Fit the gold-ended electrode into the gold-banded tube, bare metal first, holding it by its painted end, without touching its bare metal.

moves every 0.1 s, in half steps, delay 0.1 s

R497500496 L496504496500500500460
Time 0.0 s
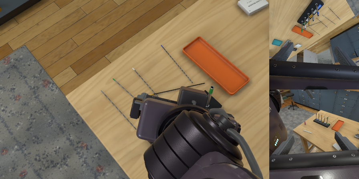C563 R624606275410539520519495598110e711642232 L509613299504582557404488524110e468588200

L492510503500504500460e498482517
L489524513500510500460e503478508
R495500497 L485540526499518497500e504476506
L482554536499526497500e496484521
L479564546499530497460e486492542
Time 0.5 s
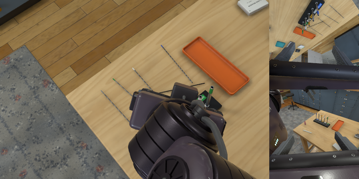C563 R624606275410539520519495598110e711642232 L507619304511582556407489534093e470586198

L478570549497534496462e479496556
L477574551498534495500e475504568
L479574550500534496500
L479574550499536497500
L480574548499536497500
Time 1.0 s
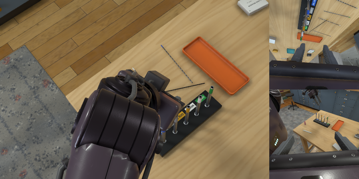C563 R624606275410539520519495598110e711642232 L502636317528583549420493559048e467585207

L481572547497534496500
L482568545499534497500
L481566542499534497500
L481564538497534496500
L483562534497534496500
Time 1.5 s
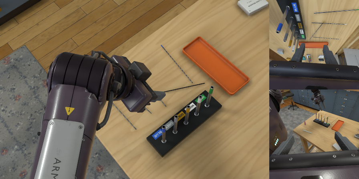C563 R624606275410539520519495598110e711642232 L497656332546582533447497584048e462593229

L486560529499534497500
L492552521499530497500e526574596
L496538513499524497500e524532581
L495524511499520497500e524500568
L495520506498518499500e524490559
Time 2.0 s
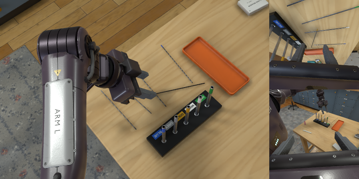C563 R624606276410539520519495598110e711642232 L494670339557581517472500596048e465611251

Re502500492 L495514506500514500500e522490551
L494508504e516494535
hold
hold
hold
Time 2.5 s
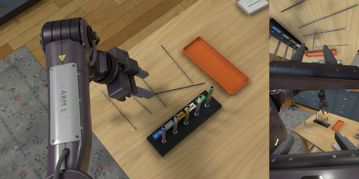C563 R624606275410539520520496598110e711642232 L494672340558581511480501598048e468608259

hold
hold
L497502496
L496504496
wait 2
L499502497
hold
L501508498502500501465
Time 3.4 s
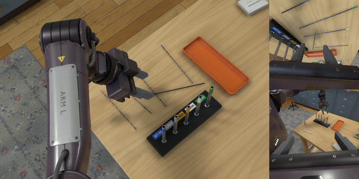C563 R624606275410539520519495598110e711642232 L493672340558581512480501598048e468608259

L506522501501500503500
L511534501e508504520
L511540501499502502500e513498520
L506538501501502503500e507496521
L502528501
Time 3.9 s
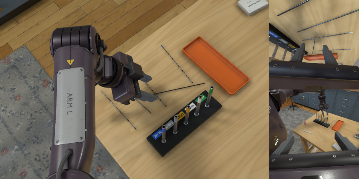C563 R624606275410539520520495598110e711642232 L496679341557582511480501598039e468608259

L499518497
hold
hold
hold
L496508498
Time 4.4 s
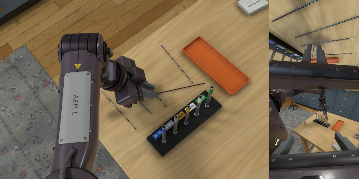C563 R624606275410539520519495598110e711642232 L496683341556582511481500598013e468608259

L496514498
L496514498
L498510499
L498508499
L499506497
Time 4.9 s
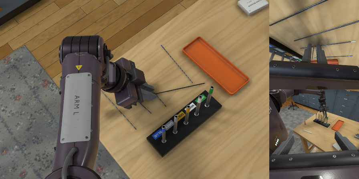C563 R624606275410539520519495598110e711642232 L496685341556582511481500598013e468609260

hold
hold
L499504497500500500487
hold
hold
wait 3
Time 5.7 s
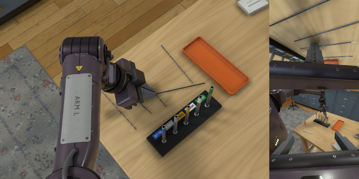C563 R624606275410539520519495598110e711642232 L496685341556582511481499598001e468609260

hold
hold
L497490496
L497474496
L499450497498496499500
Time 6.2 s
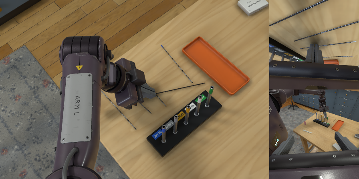C563 R624606275410539520519495598110e711642232 L496685341556582511481500598001e468609259

L501432494495488497500
L504428493484468492500
L504432491470448488500
L504438491465440485500
L504446491466440483500
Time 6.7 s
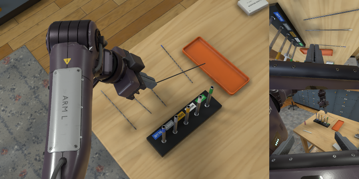C563 R624606275410539520519495598110e711642232 L497667340557581515458513590001e466606254

L507450490467440481500
L507452490465438480500
L505452489465440480500
L506452487466440479500
L509454487464440478500
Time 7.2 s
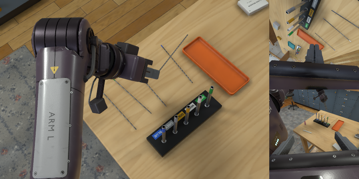C563 R624606275410539520519495598110e711642232 L499653338560577523423547543001e463604246

L507456486465442476500
L507456486466442474500
L507456486464442473500
L510460485464442473500
L508462484464444473500
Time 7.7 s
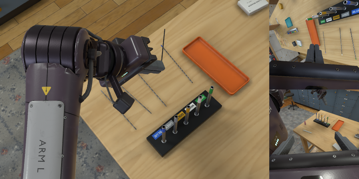C563 R624606275410539520519495598110e711642232 L502640334561572532430568480001e462603236

L508464484465444471500
L509466482466444470500e497508487
L509468482467444468500
L509468482467446468500
L509474482465446467500
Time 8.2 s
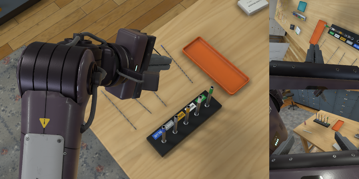C563 R624606275410539520519495598110e711642232 L505629330560568542475566430001e461604227

L509476482466446465500
L509478482467446463500
L510480480468448462500
L510484480468448462500
L509488482468450462500
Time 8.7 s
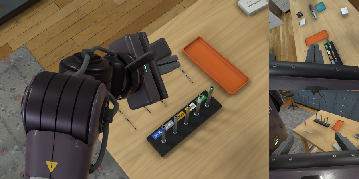C563 R624606275410539520519495598110e711642232 L508622326558563552535539415001e462607217

L509490482473456464500e503518495
L508494479478464469500e502518496
L508498479484474479500e502508496
L509502478491486487500
L505504485496494494500
